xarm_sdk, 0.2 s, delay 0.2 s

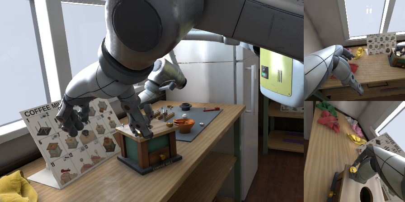R 565 -67 155, 0 0 -100, 95 32 0, 9, tips 16 33 134, 18 68 135, 7 48 68, -11 46 60. L 583 419 342, -9 -50 -86, -94 33 -10, 104, tips 9 10 133, 25 -112 135, 6 -113 135, -11 -113 131. Base. Camera 514 845 473, 0 -97 -23, -100 2 -8
right.set_servo_cartesian([565.2, -67.1, 154.9, 180.0, 0.1, 108.7])
right.set_gripper_position(73)
right.move_thumb(15.7, 32.9, 134.0)
right.move_index(18.4, 67.7, 135.3)
right.move_middle(6.8, 48.4, 67.8)
right.move_ring(-10.8, 46.1, 60.1)
left.set_servo_cartesian([582.7, 418.9, 342.0, -173.6, -30.2, -112.9])
left.set_gripper_position(850)
left.move_thumb(8.8, 9.9, 133.1)
left.move_index(24.9, -112.5, 134.8)
left.move_middle(6.5, -112.6, 135.3)
left.move_ring(-11.3, -113.1, 131.3)
base.move(0.0, 0.0, 0.0)

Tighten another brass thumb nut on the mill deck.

right.set_servo_cartesian([564.4, -67.0, 155.1, 180.1, 0.2, 107.9])
right.set_gripper_position(91)
right.move_thumb(15.3, 30.9, 133.3)
right.move_index(18.0, 70.1, 134.7)
right.move_middle(6.8, 47.4, 68.8)
right.move_ring(-10.8, 45.0, 61.1)
left.set_servo_cartesian([582.2, 419.0, 342.1, -173.6, -30.2, -112.9])
base.move(-0.1, 0.0, 0.0)
